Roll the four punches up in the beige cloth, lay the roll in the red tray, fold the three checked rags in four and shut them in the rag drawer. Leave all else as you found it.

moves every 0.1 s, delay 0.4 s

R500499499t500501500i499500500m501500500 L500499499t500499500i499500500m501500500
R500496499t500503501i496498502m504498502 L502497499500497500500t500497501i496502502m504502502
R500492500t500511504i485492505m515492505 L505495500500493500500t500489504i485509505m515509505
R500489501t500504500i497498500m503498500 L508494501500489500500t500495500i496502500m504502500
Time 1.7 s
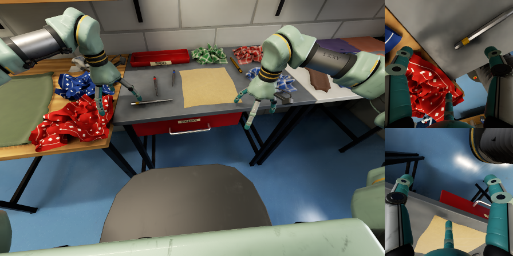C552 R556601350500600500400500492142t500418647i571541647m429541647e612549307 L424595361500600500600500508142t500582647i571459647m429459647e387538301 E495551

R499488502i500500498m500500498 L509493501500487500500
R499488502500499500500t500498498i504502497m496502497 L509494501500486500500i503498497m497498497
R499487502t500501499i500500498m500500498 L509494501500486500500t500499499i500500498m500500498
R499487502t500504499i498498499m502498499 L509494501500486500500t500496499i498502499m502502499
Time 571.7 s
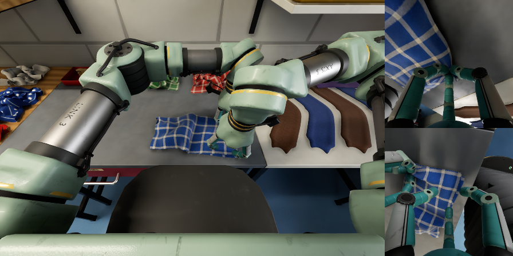C551 R527593308501598519467518407050t500467647i528516647m472517647e594531315 L533601337502600491514508599002t500510644i508497642m493497642e464541324 E500552

R500510502493500501500 L499497499494500498500
R500510501494500501500 L499498499496500499500
R500510501495500500500
R499507500496500500500
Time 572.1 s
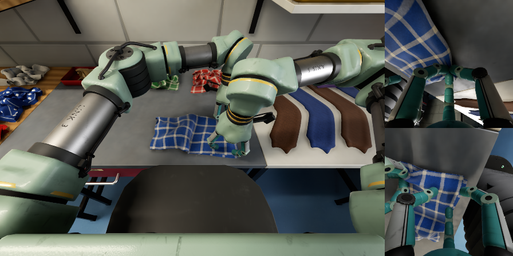C552 R528596310501600509467509406050t500467647i528516647m472517647e596535314 L533599336507596475515524596002t500510644i508497642m493497642e464543324 E500552

L499499499499500500500
hold
hold
hold
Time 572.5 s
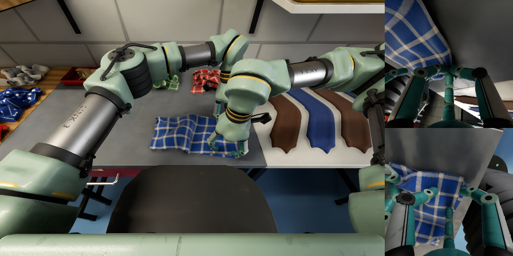C552 R528600310500600502467502406050t500467647i528516647m472517647e597538314 L533599336508595470515528595002t500510644i508497642m493497642e464543324 E500552

hold
hold
Rm499500499
R500499499t500499499i501500499m498500499
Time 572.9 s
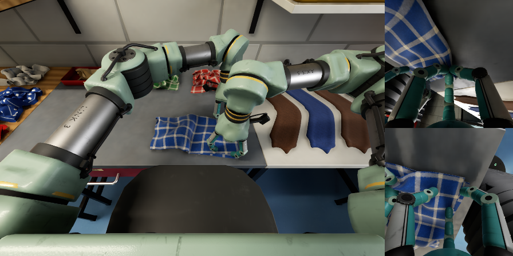C552 R528600310500600500467500405049t500467647i528516647m472517647e597539314 L533599336508595470515529594002t500510644i508497642m493497642e465543324 E500552

R502499499
R505499500t500498500i502501500
R506499500m499501500
R506499500
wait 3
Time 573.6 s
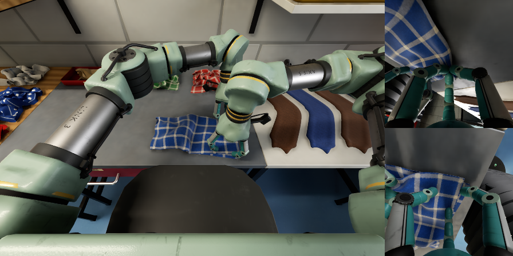C552 R529600310500600500467500406053t500465646i530517647m470517646e599539313 L533599336508595470515529594002t500510644i508497642m493497642e465543324 E500552

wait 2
R499500499
R499501499
R499503499
R499504499
Rm500500501
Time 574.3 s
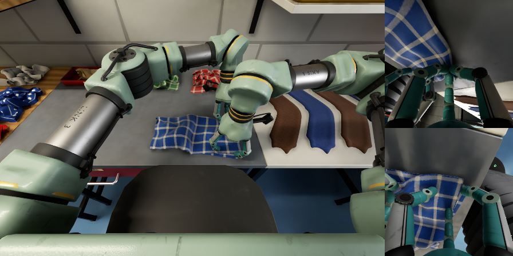C552 R530600310500600500467500405054t500465647i530517647m470517646e600539313 L533599336508595470515529594002t500510644i508497642m493497642e465543324 E500552

hold
hold
Rt500502500i498500500m501500501
Rt500505499i493497498m506497499
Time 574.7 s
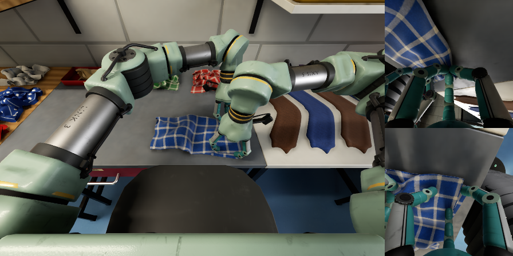C552 R531606314500600501467500406054t500465647i530517647m470517646e600544316 L534604340508595470516529594002t500510644i508497642m493497642e465549328 E500552

R500503498t500514496i482490494m516491495
R500502498t500521492i474485488m526485489
R500502498t500517494i480488491m521488491
Rt500510497i490494496m511494496
R499501498t500502502i500500503m500500503
R499502498t500499503i503503504m497503504
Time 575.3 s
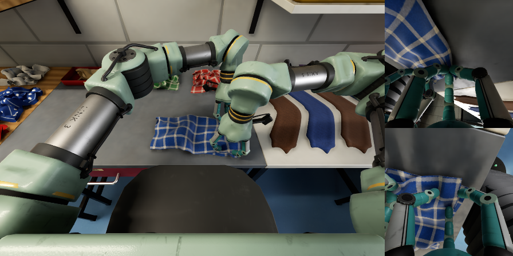C552 R530601311500600500467500405024t500478643i515509641m483510642e600540313 L533599337508595470515529594002t500510644i508497642m493497642e465544324 E500552

Rt500498503i504504505m496503504
Ri504503504
Rm497502502
Rt500497502i503502501m496502502
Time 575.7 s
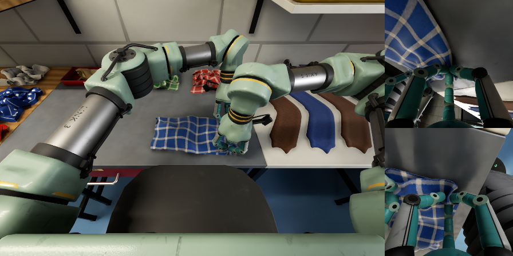C552 R530602311500600501467501405012t500483643i510505641m488506642e599540313 L533599336508595470515529595002t500510644i508497642m493497642e465544324 E500552

Rt500493503i507504502m493504503
Rt500489503i511506503m490506504
Rt500489503i511506503m489506503
R500503499t500488503i510506502m488507503
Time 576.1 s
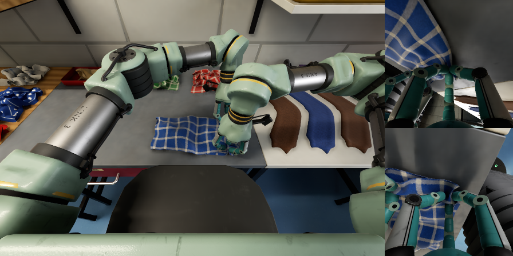C552 R531607314500600501467501406015t500484643i513507644m487507643e600545316 L534604340508595470516529594002t500510644i508497642m493497642e465549328 E500552

R500503499t500490503i510506502m489506503
R500502500t500490503i509505502m490506503
Rt500494502i505503502m493504503
Rt500502500i496498499m503499500
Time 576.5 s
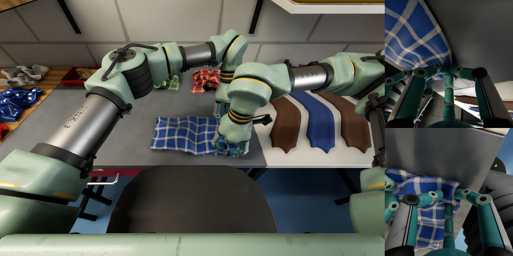C552 R531606314500600501467501406029t500477645i520511645m481511644e600544316 L534604340508595470516529594002t500510644i508497642m493497642e466549328 E500552

Rt500511496i484491494m515492494
Rt500520492i474485487m524486487
Rt500520491i475486486m524486486
R499500498t500515494i483490490m517490490
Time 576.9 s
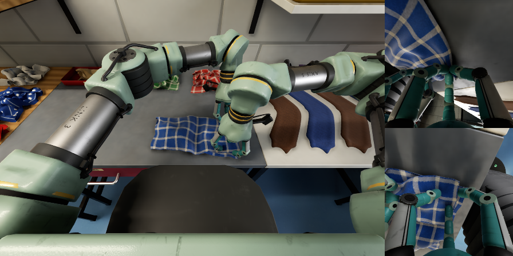C551 R530601311500600501467501405037t500474646i524514646m478513645e600539313 L533599337508595470515529595002t500510644i508497642m493497642e465544324 E500552

R499500498t500508497i490496496m510494496
R499501498t500504500i496500500m505497499
R499502498t500501501i499502502m501499501
R499503498t500499501i501503502m499501502
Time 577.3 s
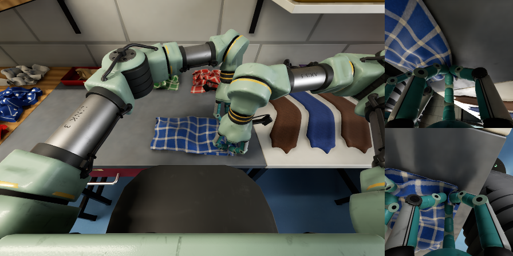C552 R530602311500600500467500406005t500487641i509503639m491505640e600540313 L533599336508595470515529594002t500510644i508497642m493497642e465544324 E500552

Rt500499502i502503502m498501502 L499499499
R499503498t500498502i502502502m497501502
R499502498t500492504i506504504m493504504
Rt500496502i501501502m497501502
Rt500500501i496498499m503498500
Rt500508497i488494493m511493494
Rt500515492i480489486m520489487
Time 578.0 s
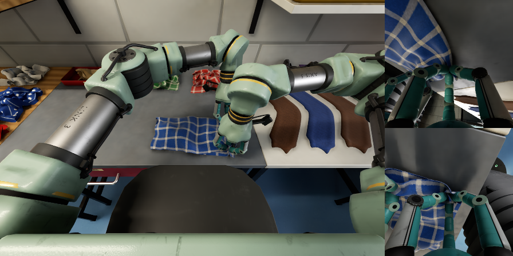C552 R531607314500600501466501406011t500486644i512506644m489507643e600545316 L534604340508595470516529594002t500510644i508497642m493497642e465549328 E500552

Rt500520488i474486479m525486480
Rm525486480
Rt500519488
hold
Rt500519489
